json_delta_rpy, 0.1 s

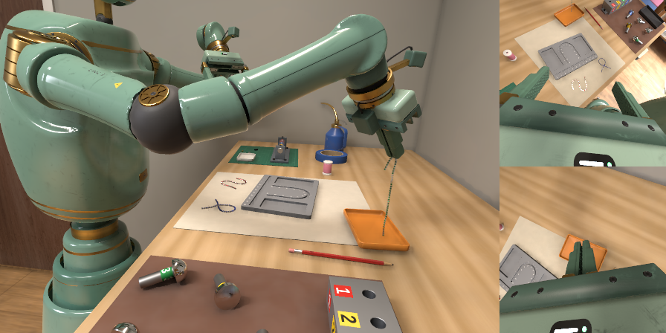R 715 -262 178, 52 32 -79, 52 -86 -1, 2. L 395 86 260, 37 -63 -68, -85 -53 3, 110. Camera 468 -817 309, -2 96 -29, 100 3 2

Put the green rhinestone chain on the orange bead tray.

{"right": {"position": {"x": 2.1, "y": 8.0, "z": -11.9}, "grip": 0.05}}
